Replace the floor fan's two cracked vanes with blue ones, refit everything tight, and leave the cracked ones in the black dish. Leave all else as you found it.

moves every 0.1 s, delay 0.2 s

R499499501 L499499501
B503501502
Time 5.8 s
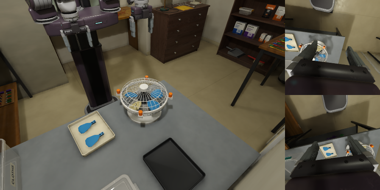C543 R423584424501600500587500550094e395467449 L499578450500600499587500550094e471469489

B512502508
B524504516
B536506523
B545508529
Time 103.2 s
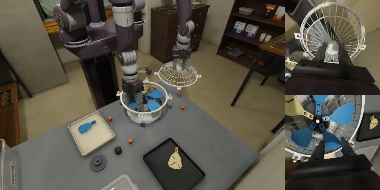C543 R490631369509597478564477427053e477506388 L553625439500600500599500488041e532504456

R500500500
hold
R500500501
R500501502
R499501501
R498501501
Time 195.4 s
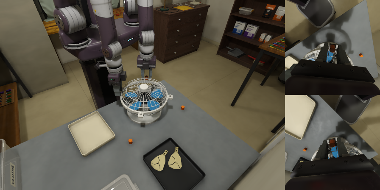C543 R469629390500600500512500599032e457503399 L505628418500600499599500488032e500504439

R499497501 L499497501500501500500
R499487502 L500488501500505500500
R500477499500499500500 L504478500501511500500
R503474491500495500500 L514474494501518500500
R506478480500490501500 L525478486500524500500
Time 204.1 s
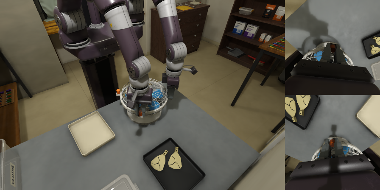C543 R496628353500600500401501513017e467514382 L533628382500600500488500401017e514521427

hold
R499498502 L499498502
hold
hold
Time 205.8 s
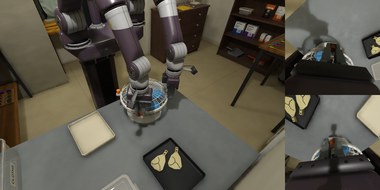C543 R496628353501600500401501512030e466513382 L533628382500600499488499401017e514520427

hold
L499499501
R500498502 L499498501
R500488501 L500488501
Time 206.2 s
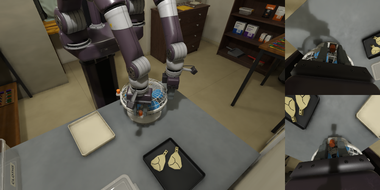C543 R496628353501600500401501513032e466514382 L533628382500600500488500401032e514520427

R498476501500500501500 L500476502
R487468505 L501467513
R475465509500500500528 L502464527501500501528
R462468512 L503468540
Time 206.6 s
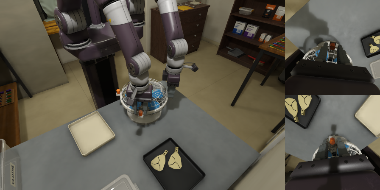C543 R495621354500600500401500513032e463507385 L533621383500600500488500401032e513513430

R454475514 L504475548500500500500
R460483512 L504482542
R472490509501500501500 L503488530
R486495504 L502495515
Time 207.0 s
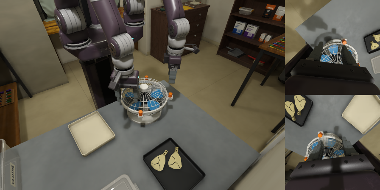C543 R479609359501600499401501513060e450494392 L535608400500600499488499401060e513499443

L501499505
hold
hold
hold
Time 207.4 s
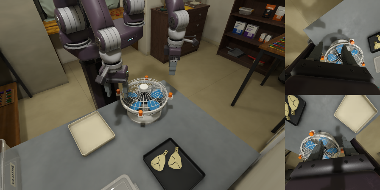C543 R474607360500600500401500512060e448493392 L536606405500600500488500401060e513497446

hold
R499499502 L499499501
R498499501
hold
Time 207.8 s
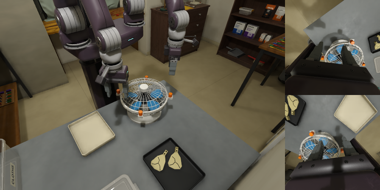C543 R473607361500600500401500513060e448493393 L535606405500600500488500401060e513497446

hold
hold
hold
hold
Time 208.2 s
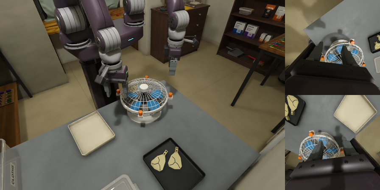C543 R473607360500600500401500512060e448492393 L535606405500600500488500401060e513497446

R500499501
hold
hold
hold
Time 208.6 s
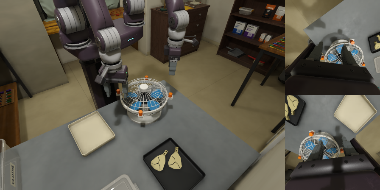C543 R473607361500600500401500513060e448492393 L535606405500600500488500401060e513497446

hold
hold
hold
hold
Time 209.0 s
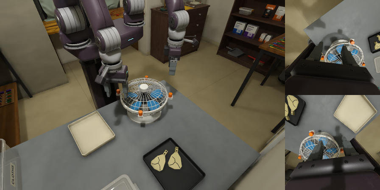C543 R473607361500600500401500513060e448492393 L535606405500600500488500401060e513497446

done
